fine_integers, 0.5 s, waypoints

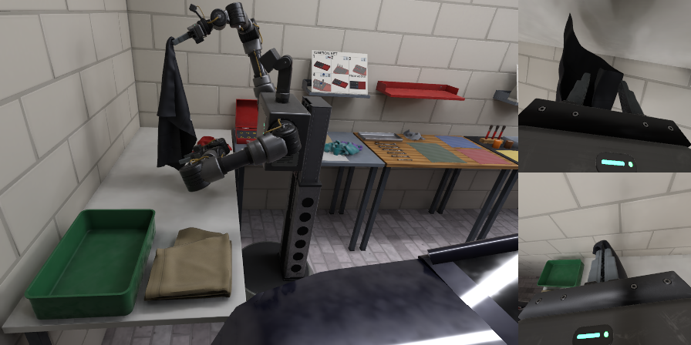R 522 -80 1494, 87 16 -47, 18 -98 0, 3. L 503 -43 957, 86 -27 -44, 30 95 0, 51. Base. Camera 334 1353 1626, -13 -88 -46, -99 11 7
52210,-8015,149358,-26017,-2411,-15697,269,50270,-4276,95741,3045,20075,-1955,5092,0,0,0

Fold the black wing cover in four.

52174,-8006,149349,-26007,-2424,-15709,330,52544,-5276,94418,3190,20003,-1968,4594,13,1,3
